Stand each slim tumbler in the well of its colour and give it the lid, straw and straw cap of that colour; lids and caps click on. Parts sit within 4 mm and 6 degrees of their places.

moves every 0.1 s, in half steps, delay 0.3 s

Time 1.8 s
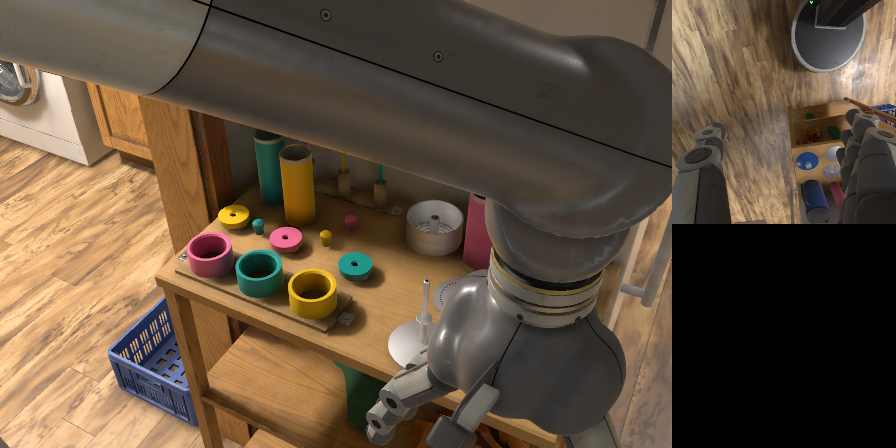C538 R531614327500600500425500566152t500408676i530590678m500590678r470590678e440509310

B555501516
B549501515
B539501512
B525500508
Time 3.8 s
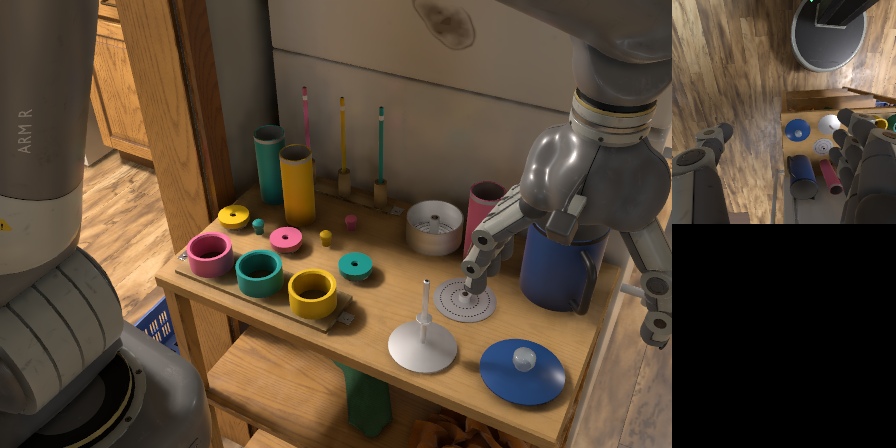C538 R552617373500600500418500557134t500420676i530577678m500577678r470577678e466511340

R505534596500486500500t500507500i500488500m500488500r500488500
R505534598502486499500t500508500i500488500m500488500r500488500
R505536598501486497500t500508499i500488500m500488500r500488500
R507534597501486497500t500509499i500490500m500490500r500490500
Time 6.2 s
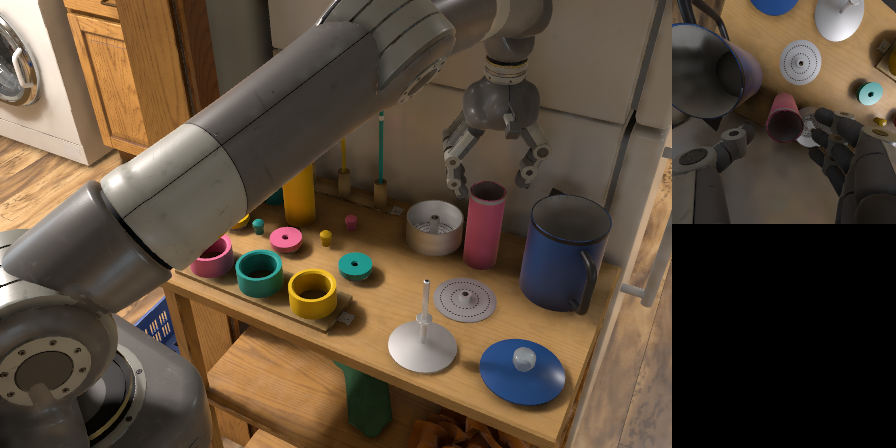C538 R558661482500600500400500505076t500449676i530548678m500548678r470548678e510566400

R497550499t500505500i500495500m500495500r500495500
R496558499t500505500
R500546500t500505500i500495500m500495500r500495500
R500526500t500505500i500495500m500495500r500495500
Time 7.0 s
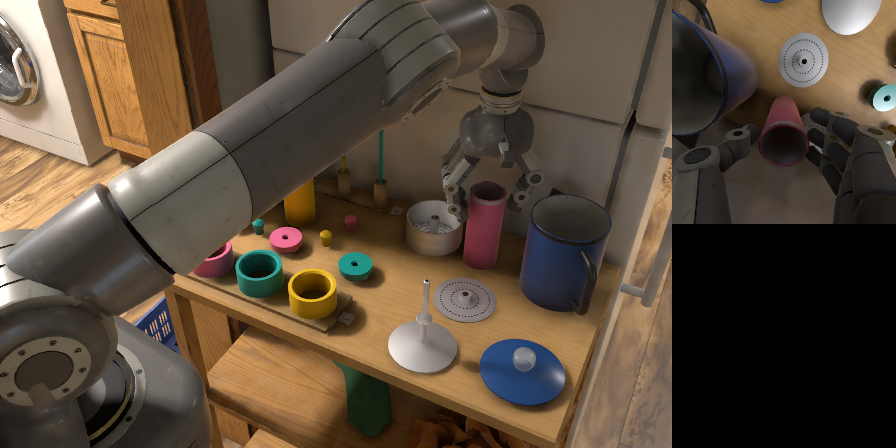C538 R558673482500600500400500505061t500456676i530541678m500541678r470541678e511571401

Rt500505500i500495500m500495500r500495500
Rt500501500i500495500m500500499r500495500
Ri500495500r500495500
Ri500495500r500495500
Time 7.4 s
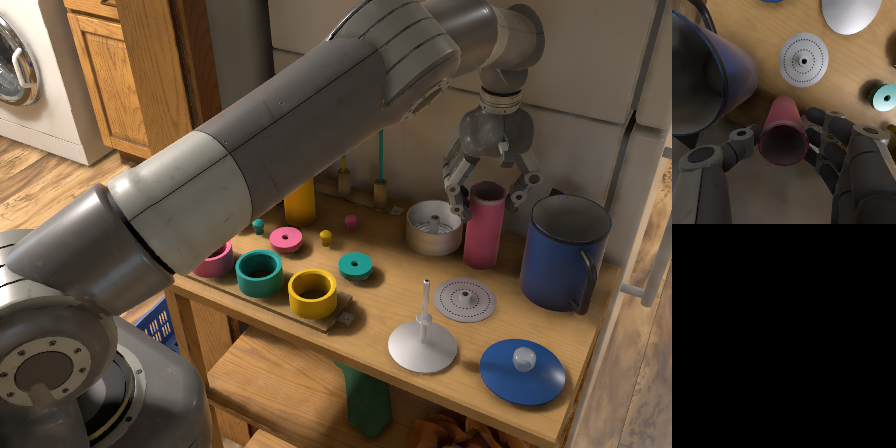C538 R558673482500600500400500505054t500460676i530535678m500537678r470535678e511571401

Ri500495500r500495500
Ri500495500m500500501r500495500
Ri500495500r500495500
Ri500495500r500495500
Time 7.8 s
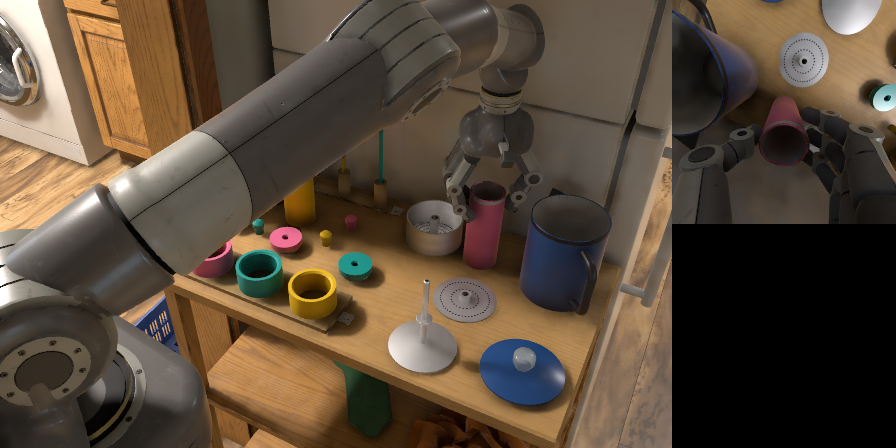C538 R558673482500600500400500505055t500460676i530530678m500539678r470530678e511571401

Ri500495500r500495500
Ri500495500r500495500
Ri500499500r500495500
Rt500511497i500495498m500494498r500496498
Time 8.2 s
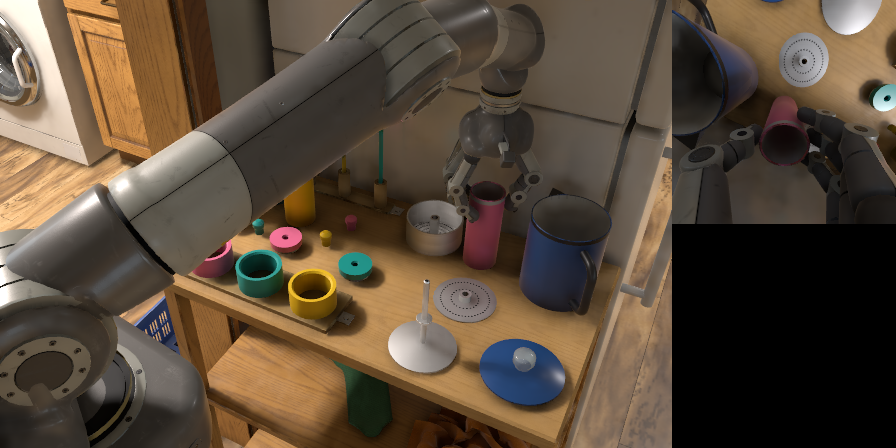C538 R558673482500600500400500505056t500460676i530523678m500539679r470523678e511571401

Rt500523493i500490496m500488497r500491496
Rt500532490i500486495m500484496r500487495
Rt500529491i500486495
R499496498t500529491i500485495m500483497
R495484491t500528491m500483496
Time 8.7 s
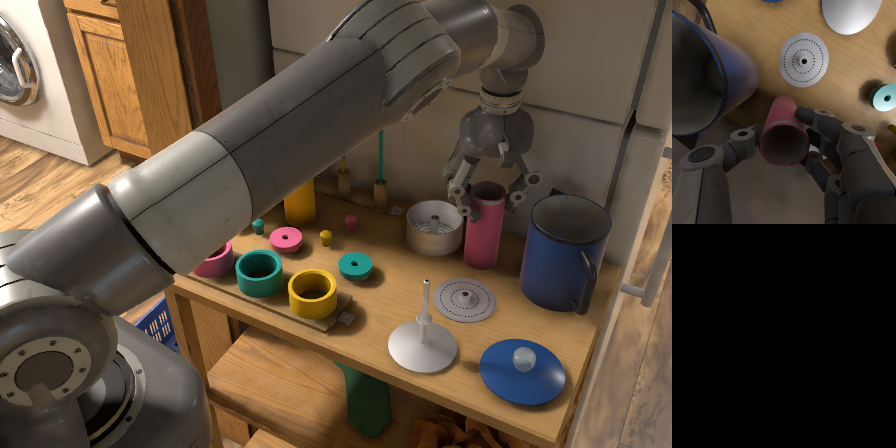C538 R558673482500600500400500505051t500463675i530522678m500537678r470520677e511571401

R489466483e503468473
R482444473
R473430465
R450430467
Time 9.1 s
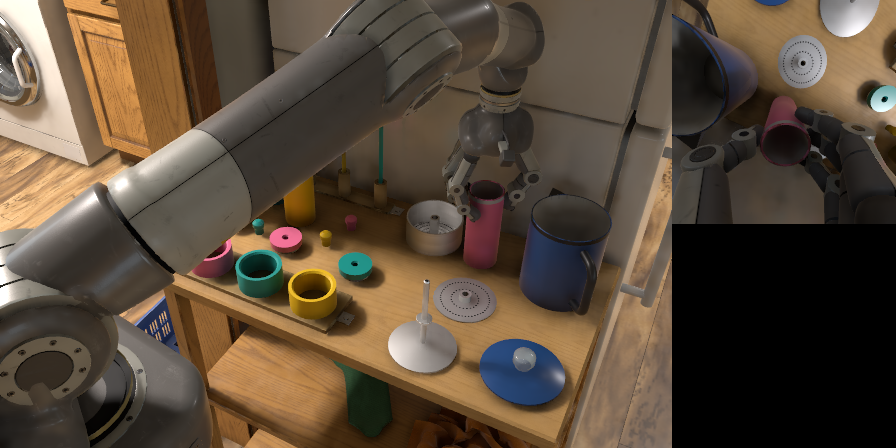C538 R557670480500600500400500505051t500463675i530522678m500538678r470520677e512567398

R425440476
R409462488
R401484502
R396494507
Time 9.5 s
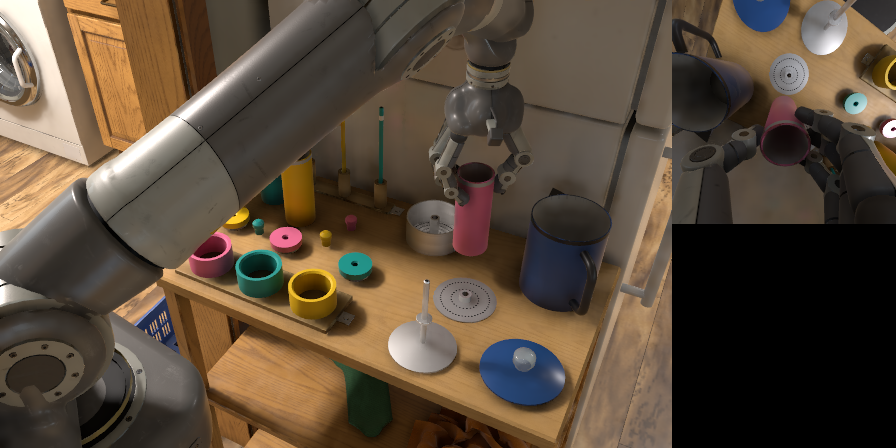C538 R546656473501600501400501505051t500463675i530522678m500538678r470520677e508551389

R396496507
R396496507e473474501
R396496507e474476503
R397496509e471476508
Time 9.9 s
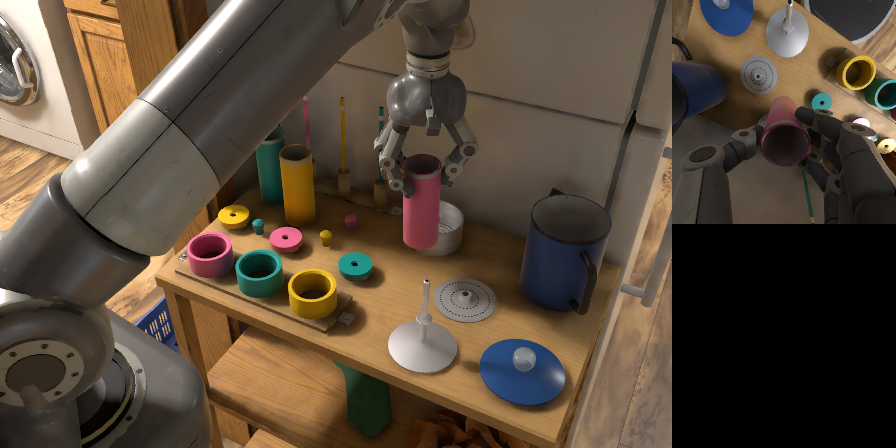C538 R521653474501600500400501505051t500463675i530522678m500538678r470520677e500541388

R397494509
R396496507
R396496507
R397496509
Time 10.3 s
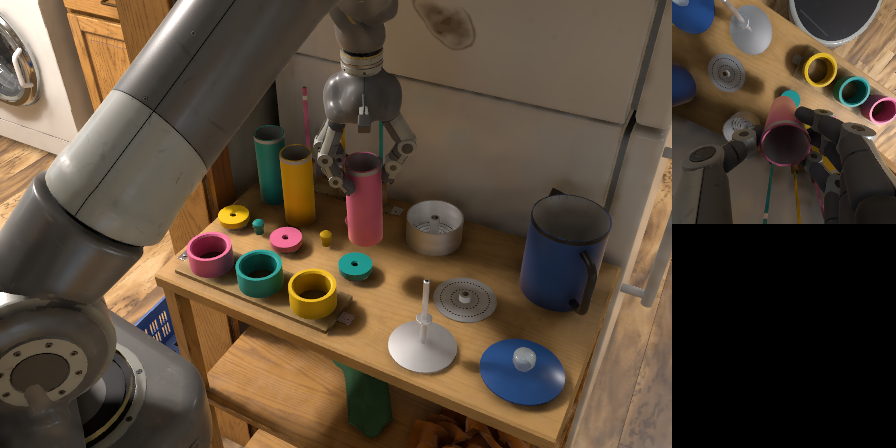C538 R501653476501600500400501505051t500463675i530522678m500538678r470520677e494536390

R397496509
R396496507
R396496507
R396496507
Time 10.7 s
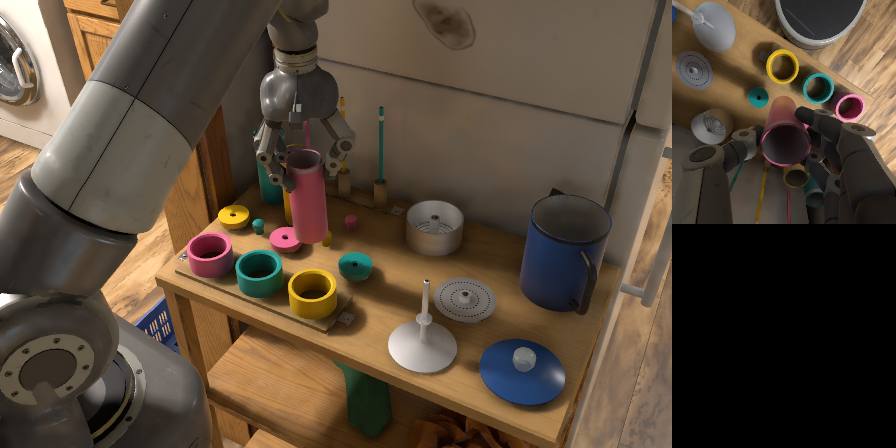C538 R475652478501600500400501505051t500463675i530522678m500538678r470520677e486532394

R398500507e472500527
R403504507
R411510506
R432516505i500484494
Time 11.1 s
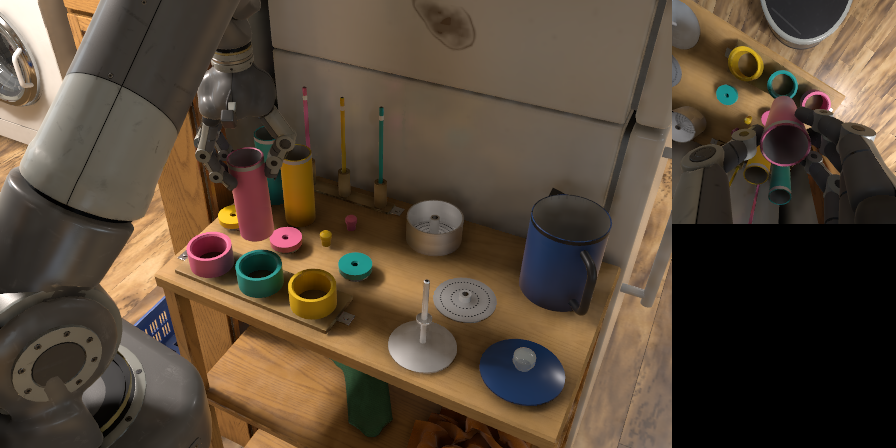C538 R455652480501600500400501505051t500463675i530522678m500538678r470520677e478530399

R455520504
R481514500501500502500
R496504499
hold
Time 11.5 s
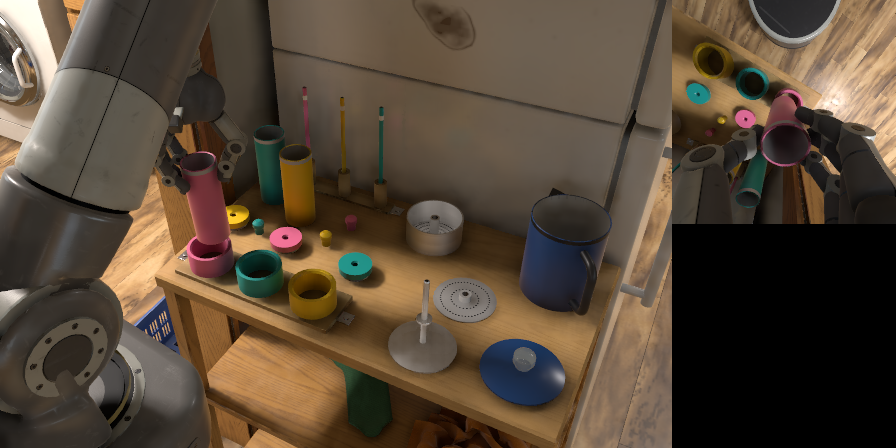C538 R440656481501600500400501505051t500463675i530522678m500538678r470520677e473532406

hold
R503510501
R504522499499500503500
R504530499
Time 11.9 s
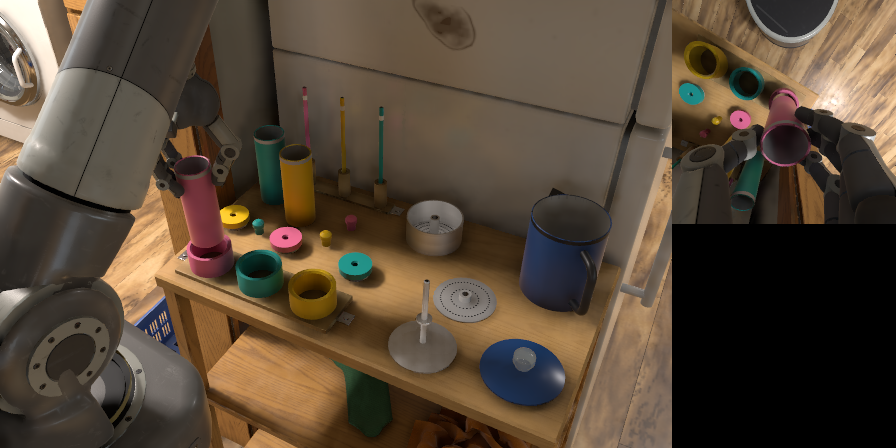C538 R439656481500600500400500505051t500463675i530522678m500538678r470520677e473532406

R503534501501500502500
R500540500
R500542500
R502536499
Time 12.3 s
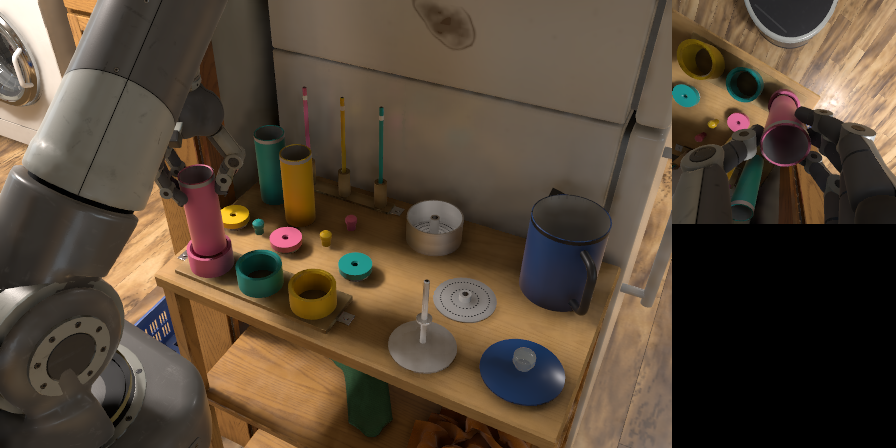C538 R440663481498600499400499506051t500463675i530522678m500538678r470520677e475536409

R499526498
R499512498
hold
hold
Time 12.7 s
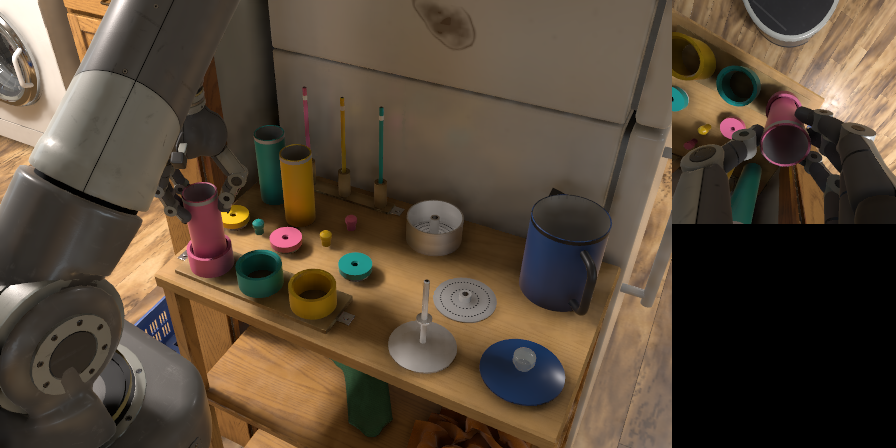C538 R440671481498600499400498505050t500463675i530522678m500537678r470520677e475539412

Rt500514497i500492498m500491499r500495499
Rt500500501i500499500m500499500r500499500
Rt500498500i500501500m500501500r500501500
R500502500t500498500i500503500m500503500r500503500
Rt500497500i500504500m500504500r500504500
Rt500493500i500513500m500508500r500514500
Rt500483500i500520500m500514500r500523501
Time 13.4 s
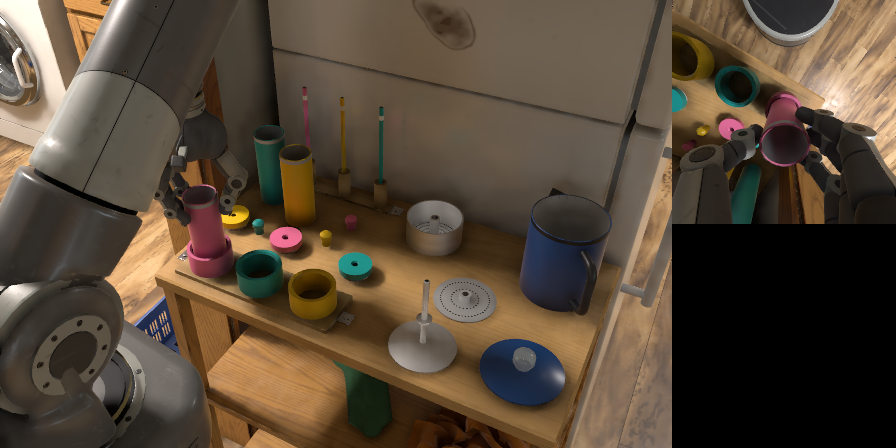C538 R440671481498600500400498505055t500460676i530524678m500539678r470521677e475539412

Rt500487500i500522500m500510500r500527500
Rt500493500i500515500m500504500r500517500
Rt500501500i500507500m500498500
R500490500t500502500r500501500
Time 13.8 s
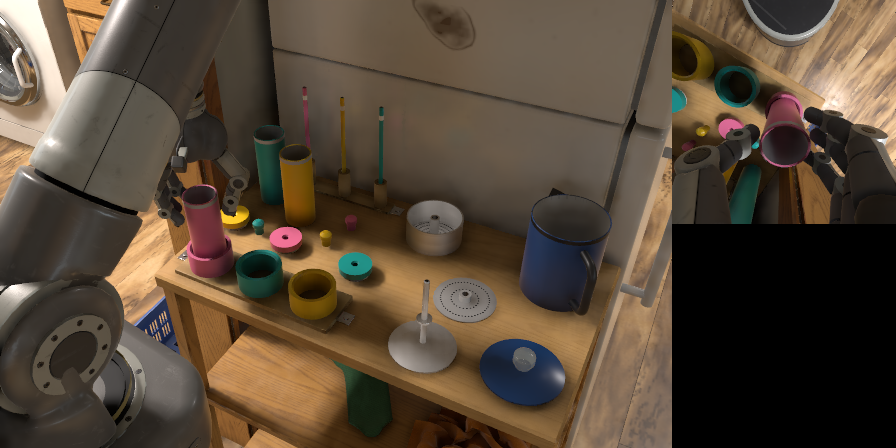C538 R440671481498600500400498505078t500449676i530542678m500550678r470541678e475540413

R500472500
R505450502
R512426510e502474470
R528428526500496500500
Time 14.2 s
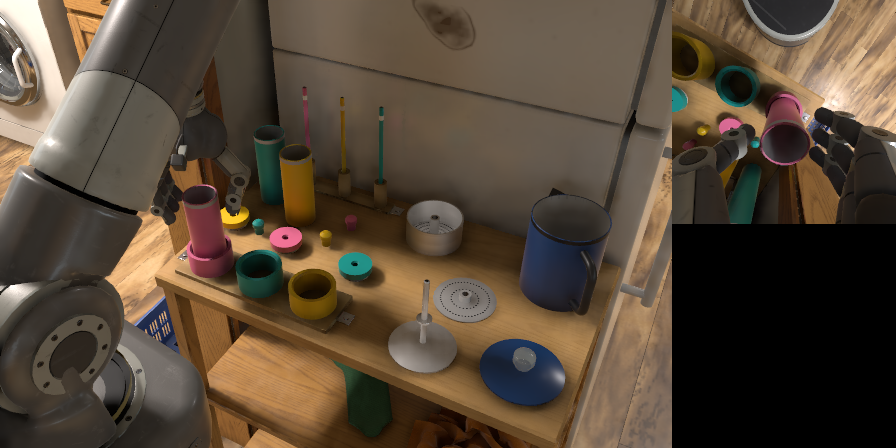C538 R440668481498600500400498505077t500449676i530548678m500549678r470549678e475538411

R553456547500488500500
R572488563499482498500
R579510572499480498500
R580516573499482498500
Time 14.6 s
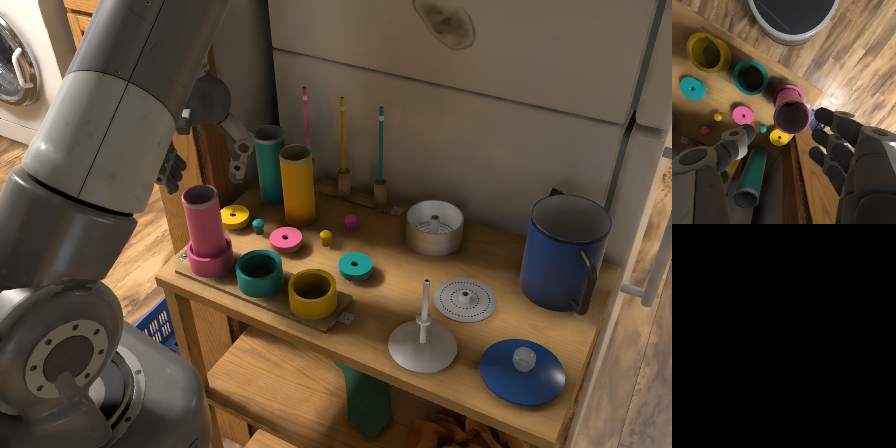C538 R446655487499600500400499501076t500449676i530548678m500549678r470549678e476535407

R579518572500484500500
R576518568502484499500
R569518562501484497500
R554512551501486497500
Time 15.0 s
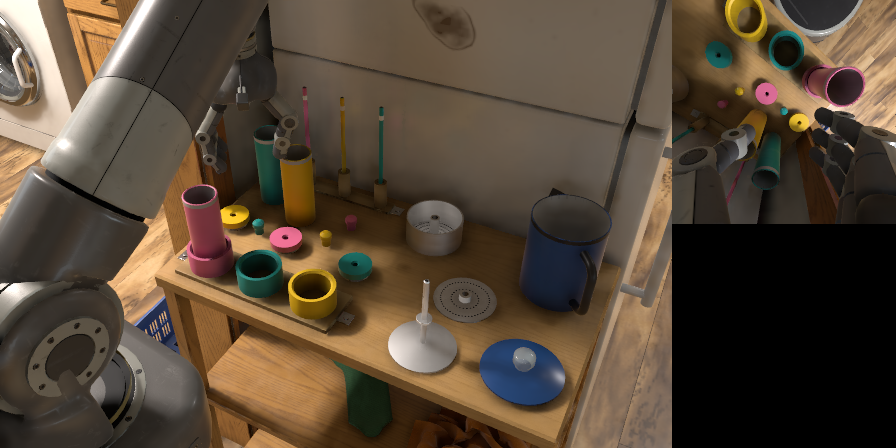C538 R466658504499600499401499486076t500449676i530548678m500549678r470549678e481547415

R538508535503492497500e508534516
R522504520504496499500e507520508
R511502507502498499500
hold
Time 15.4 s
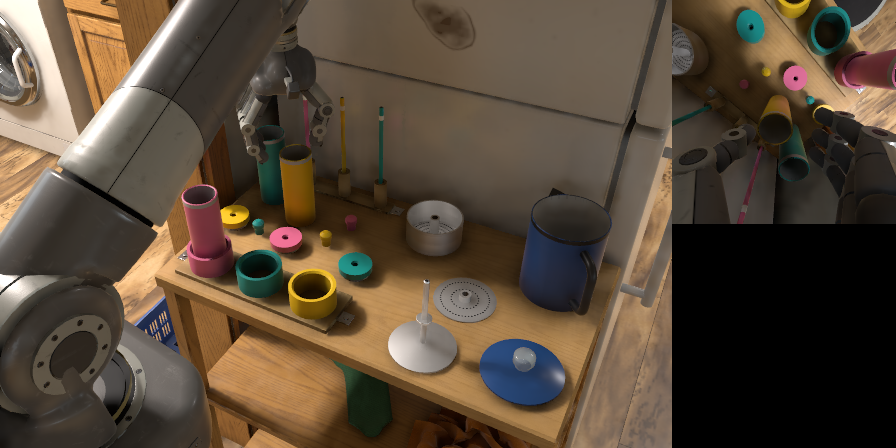C538 R476660514500600499403499477076t500449676i530548678m500549678r470548678e483557422

hold
hold
R500526500t500505500i500495500m500495500r500495500
R499552498
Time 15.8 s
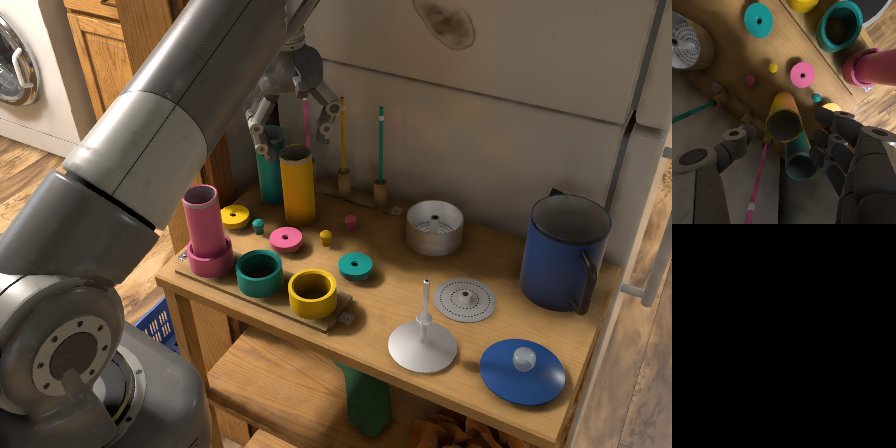C538 R477661515500600500403500476076t500449676i530548678m500549678r470548678e483558422

R499558498t500505500i500495500m500495500r500495500
R500546500t500505500i500495500m500495500r500495500
R500526500t500505500i500495500m500495500r500495500
Rt500505500i500495500m500495500r500495500
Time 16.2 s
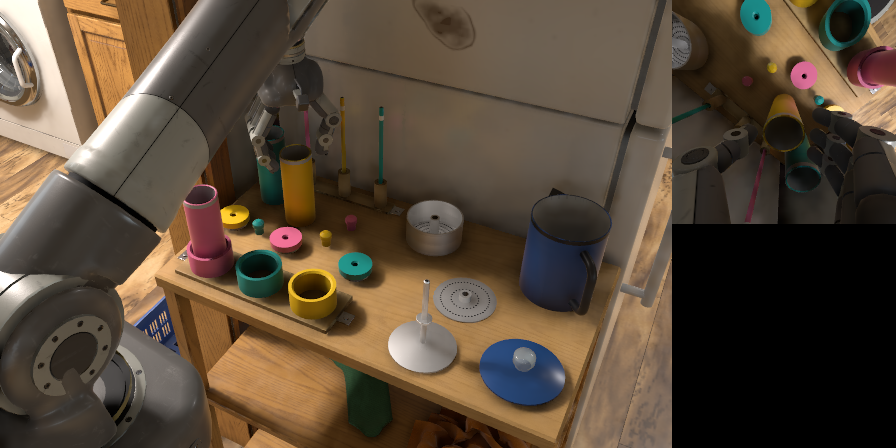C538 R477670515500600500403500477068t500453676i530544678m500545678r470544678e484562424

Rt500505500i500495500m500495500r500495500
Rt500505500i500495500m500495500r500495500
Rt500505500i500494500m500495500r500495500
Rt500501500i500494500m500499500r500495500
